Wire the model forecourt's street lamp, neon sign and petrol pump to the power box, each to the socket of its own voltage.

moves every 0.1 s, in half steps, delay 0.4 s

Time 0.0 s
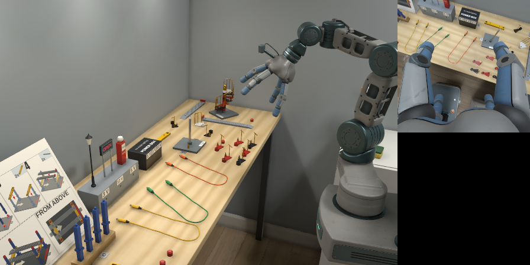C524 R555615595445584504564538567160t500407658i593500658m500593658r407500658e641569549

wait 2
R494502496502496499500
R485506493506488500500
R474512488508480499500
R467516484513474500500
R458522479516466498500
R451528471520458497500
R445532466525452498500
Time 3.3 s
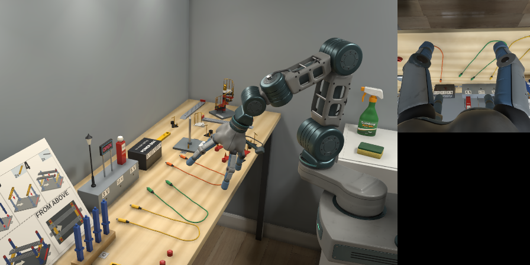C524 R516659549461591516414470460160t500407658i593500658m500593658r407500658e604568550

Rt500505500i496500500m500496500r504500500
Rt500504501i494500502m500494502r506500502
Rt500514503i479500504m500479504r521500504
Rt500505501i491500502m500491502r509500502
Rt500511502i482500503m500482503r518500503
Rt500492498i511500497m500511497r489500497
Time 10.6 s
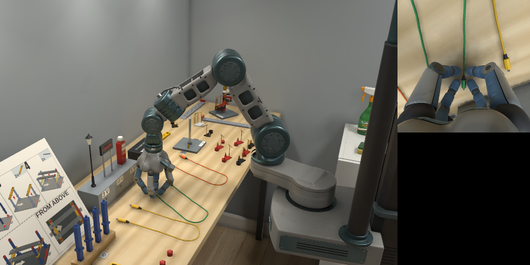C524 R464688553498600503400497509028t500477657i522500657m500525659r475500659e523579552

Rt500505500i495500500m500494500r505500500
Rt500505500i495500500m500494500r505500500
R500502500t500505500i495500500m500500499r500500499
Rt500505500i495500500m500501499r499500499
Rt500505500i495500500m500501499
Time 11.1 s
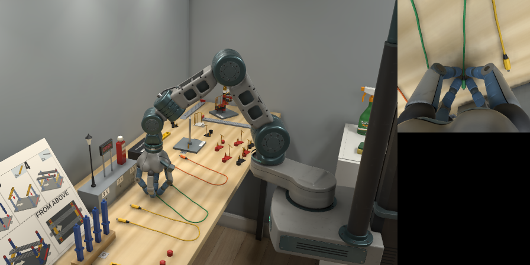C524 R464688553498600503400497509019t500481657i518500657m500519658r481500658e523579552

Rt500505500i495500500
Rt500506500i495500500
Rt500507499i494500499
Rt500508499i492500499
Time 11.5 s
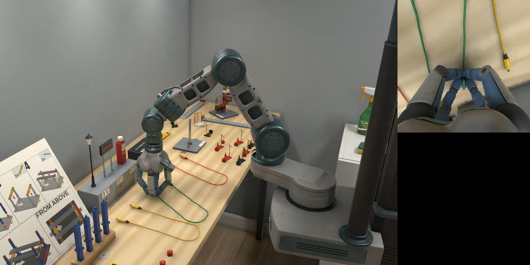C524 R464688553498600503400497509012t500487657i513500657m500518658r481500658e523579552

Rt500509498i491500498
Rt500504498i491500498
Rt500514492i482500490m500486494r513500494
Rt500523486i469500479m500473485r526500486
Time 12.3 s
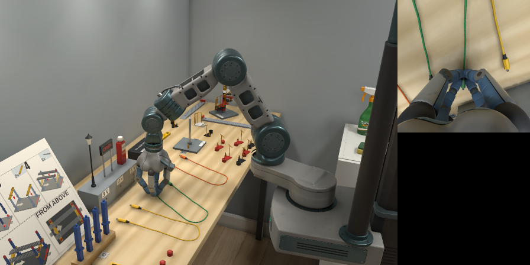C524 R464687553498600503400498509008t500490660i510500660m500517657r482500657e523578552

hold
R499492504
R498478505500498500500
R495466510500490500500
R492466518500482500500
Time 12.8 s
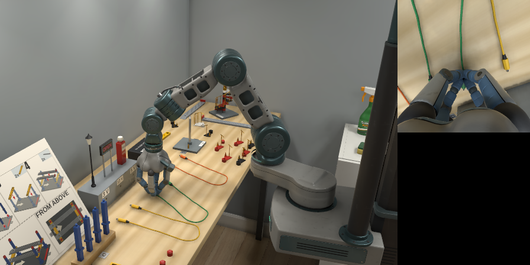C524 R464687553498600503400497509003t500491659i509500660m500513656r486500656e523579552

R489476527502474499500
R485488531502466499500
R484496533501464502500
R484498533501464502500
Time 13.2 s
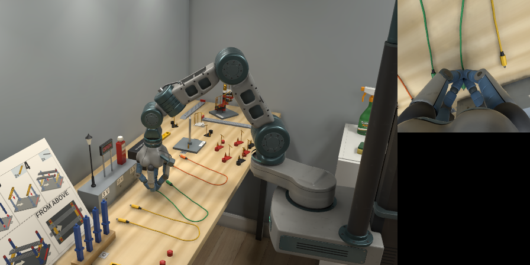C524 R464682555497600503400497504003t500491659i509500660m500513656r486500656e525577553

R487500530501468502500
R489502523500474500500
R493500517500482500500
R496500512501488502500
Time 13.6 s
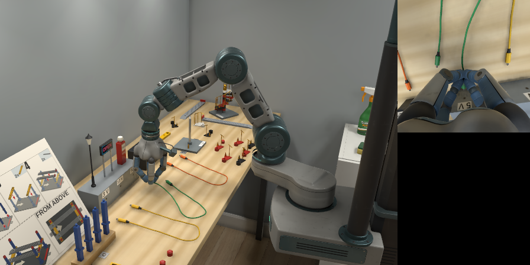C524 R460680561496600503402497480003t500491659i509500660m500513656r486500656e525578556

R498500505501494502500
hold
hold
hold
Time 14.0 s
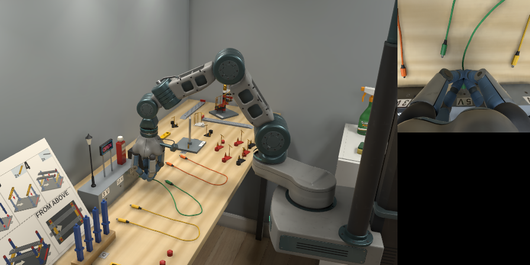C524 R459680566496600502407497463003t500491659i509500660m500513656r486500656e524579558

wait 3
R496498501501498504500
R492496501502498506500
R492496501502498506500i462500470
R492500501
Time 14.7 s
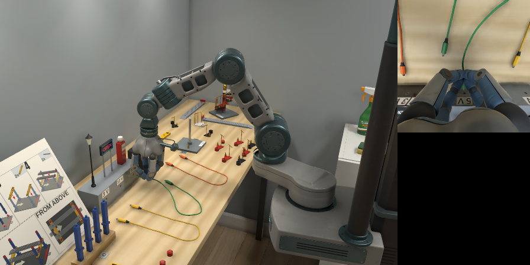C524 R458680566495600502408496462003t500491659i509500659m500513656r486500656e524579559

R492504503501500502500
R492506503
R492504503
R493500505
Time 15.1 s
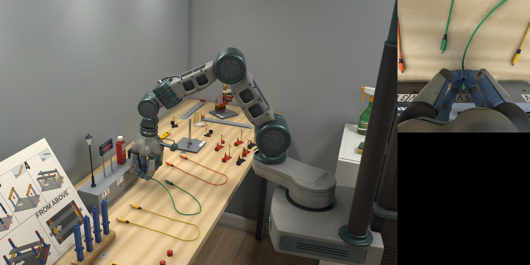C524 R457679566492600503408494460003t500491659i509500659m500513656r486500656e525579559

R493498505
R491496505
R489496506
R487496507
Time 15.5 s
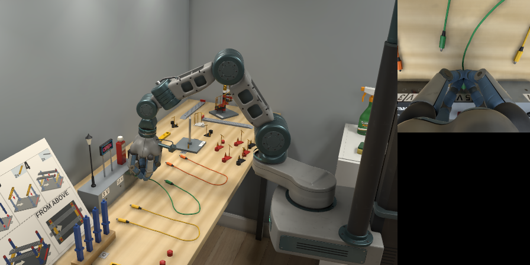C524 R455681567491600503408493461003t500491659i509500659m500513656r486500656e523580559

R487494507
R486494507
hold
hold
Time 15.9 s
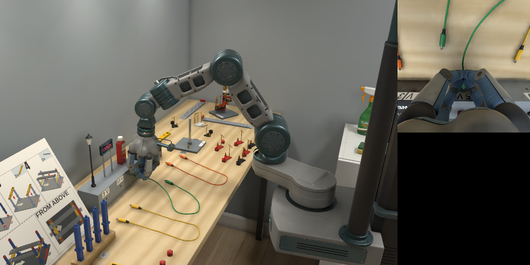C524 R454680567492600503408494460003t500491659i509500659m500513656r486500656e522581559

R487494507
hold
R487496507
hold
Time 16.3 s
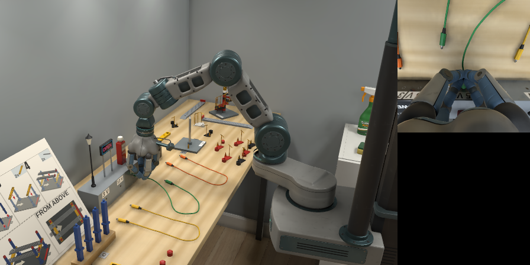C524 R454680568493600503408495460003t500491659i509500659m500513656r486500656e521581559

hold
hold
hold
hold
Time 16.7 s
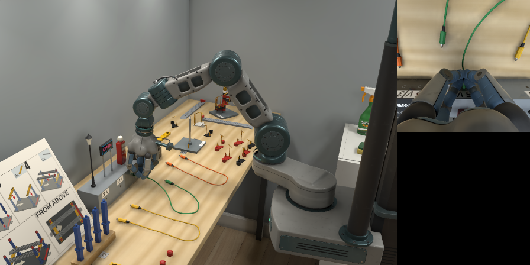C524 R453680568492600503408494460003t500491659i509500659m500513656r486500656e521581559

hold
hold
hold
hold
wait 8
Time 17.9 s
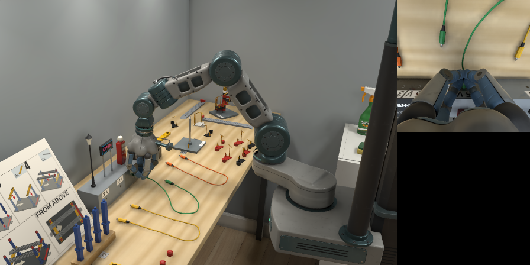C524 R453680568492600503408494460003t500491659i509500660m500513656r486500656e521581559

R497498503
R499498503
R500498500
R500498500t500528481r529500479
Rt500519487i473500480m500478486r522500487
Rt500500496i495500492m500495496r506500496
Rt500485500i511500497m500507501r494500501
Rt500486499i514500499m500509502r491500502
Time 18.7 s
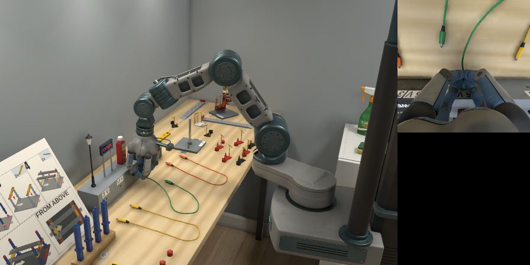C524 R453680568492600503408494460003t500491659i509500659m500513656r486500656e522581559

Rt500486500i514500500m500510502r490500503
Rt500496499i507500501r494500502
Rm500502501r498500501
R502500499t500499500i503500500m500503500r496500500
R504490499m500503500r497500500
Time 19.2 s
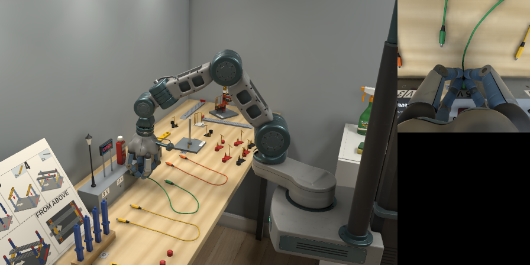C524 R453680568491600503408493461017t500481658i516500656m500517656r483500656e522581559

R509478497499500498500t500494500i506500500m500507500r494500500
R522470496500504500500t500494500i506500500m500507500r494500500
R534470494504506505500t500494500i505500500r494500500
R547480496507512514500t500495500i505500500m500505500r495500500
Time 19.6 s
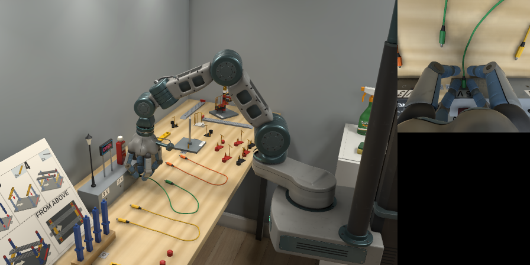C524 R453680568491600504408493461027t500477657i523500657m500523658r477500658e522581559

R561496497509516520500t500495500i505500500m500504500r495500500
R574512499507520514500t500497500
R580522499504522505500m500502500
R572526500499522496500
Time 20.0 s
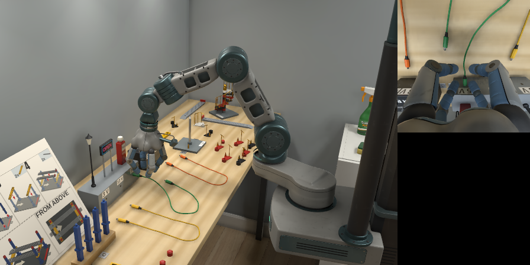C524 R456675567491599504408493462039t500471657i529500657m500529658r471500658e528577558

R558524501495518491500
R540518500493512492500
R525512499495508493500
R513506500498504494500
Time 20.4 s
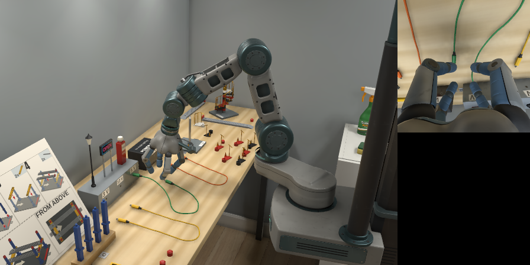C524 R472676567481597512404484475049t500466657i534500657m500534658r466500658e543571557

hold
hold
hold
hold
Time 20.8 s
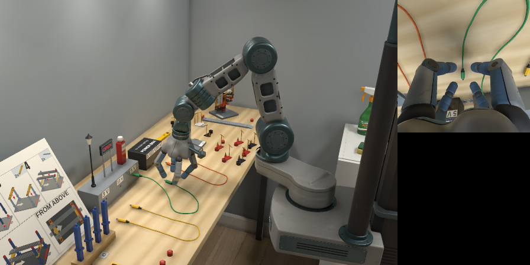C524 R481680567486599510402488485049t500466657i534500657m500534658r466500658e546570558

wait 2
R499506503497498497500t500511500i489500500m500489500r511500500
R496512506494498494500t500507498i490500497m500489496r512500496
R492520507493498492500t500503500i497500500m500496500r505500500
R491522505492498490500t500504500i496500500m500495500r505500500
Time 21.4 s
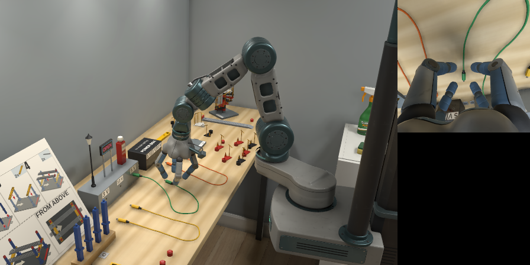C524 R482680567488599510402489486049t500466657i534500657m500534658r466500658e546570558

R495522504493498492500t500502501i499500501m500499501r502500501
R497520503494500494500t500504501i497500501m500497501
R499516503t500503499i496500499m500495498r505500498
R500514500499500498500t500513494i480500491m500479490r520500490
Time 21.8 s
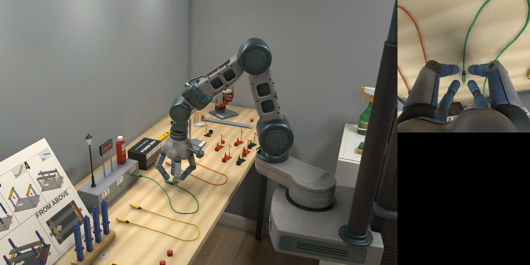C524 R481683568492599506401493485033t500473656i526500656m500525656r475500656e542572559

R500508500t500501500i498500500m500499500r500500501
Rt500505498i492500497m500493497r507500497
Rt500494503i509500504m500509504r491500504
Ri506500503m500509504r491500504
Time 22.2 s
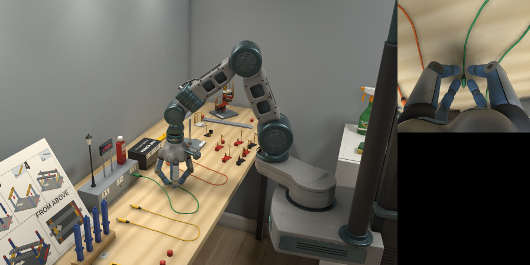C524 R480687568497600502401497485028t500476657i525500657m500524657r477500657e536574561

Rm500511505r490500504
Rt500498501m500505503r495500502
Ri502500501m500501500r499500500
Rm500499499r502500499
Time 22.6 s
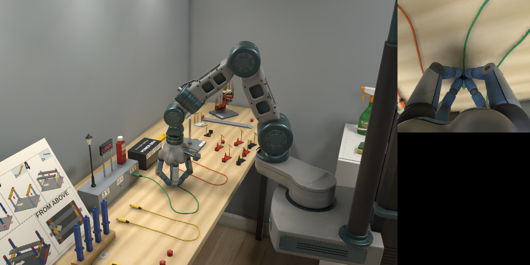C524 R480688568497600502401497485015t500481655i516500654m500516654r484500654e535574561

Rt500499501i502500501m500498499
Rt500504501i497500501m500494500r506500500
Ri496500500m500495500r505500500
Rt500505500i495500500m500495500r505500500
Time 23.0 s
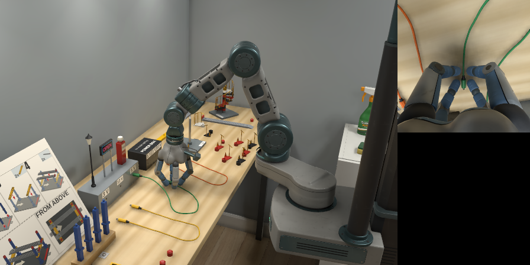C524 R480688568497600502401497485028t500478657i522500657m500525658r475500658e535574561

Rt500506500i494500500m500494500r505500500
Rt500506500i495500500r505500500
Rt500505500i495500500m500500499r500500499
Rt500506500i495500500r499500500
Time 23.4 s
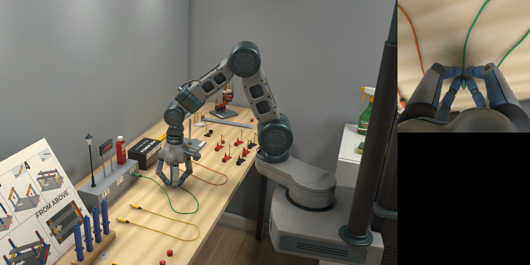C524 R480688568497600502401497485020t500481658i519500658m500520658r480500658e536574561

Rt500506499i495500500m500501499r499500499
Rt500506500i495500500
Rt500507499i494500499
Rt500507499i493500499
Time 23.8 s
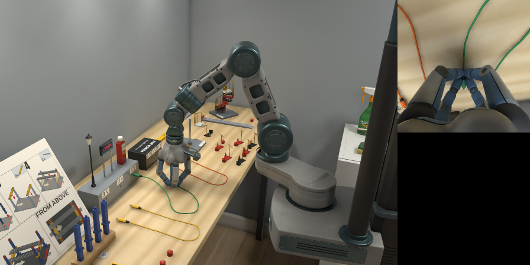C524 R480688568497600502401497485012t500487658i514500658m500518658r482500658e536574561

Rt500509498i492500498
Rt500504498i491500498
Rt500506497i493500497m500499500r501500500
Rt500515492i480500489m500486494r514500494
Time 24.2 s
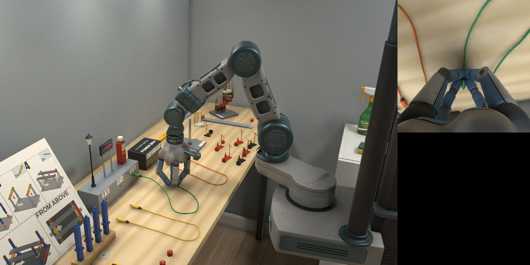C524 R481687568497600502401498485010t500489659i512500659m500519657r481500657e536574561

Rt500524486i469500479m500474485r526500485
Rt500528482i463500472m500470480r530500480
hold
Rt500528481i463500471m500471480r528500480
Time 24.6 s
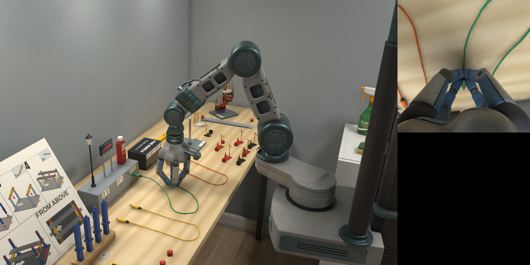C524 R481687568497600502401498485009t500490660i511500660m500518657r482500657e536574561

Ri462500470m500471479r529500479
Rm500470479
R498504501
R498494501e507502508
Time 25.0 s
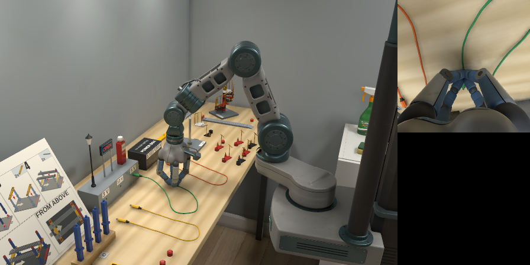C524 R480687568497600502401497485003t500492659i510500659m500514656r486500656e536574561

R499480503e515498507
R499464509501498502500
R492454518501494504500
R483456540505488509500
R475466560508484510500
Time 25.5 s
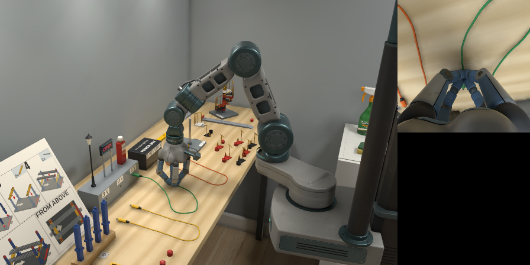C524 R480687568497600502401497485003t500492659i509500659m500514656r486500655e536574561

R470484570505480507500
R469502573500480500500
R472514565498482494500
R476518553497486492500
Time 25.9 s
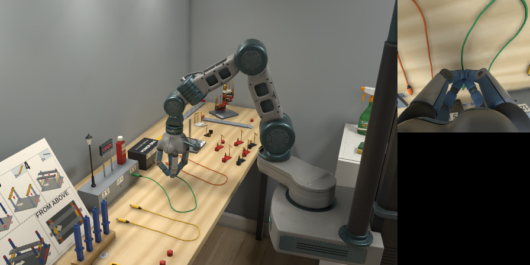C524 R478679573493600504402494480003t500492659i509500659m500514656r486500655e542573563

R483516536498490494500
R489510523499492496500
R493504511499496498500
R497502503
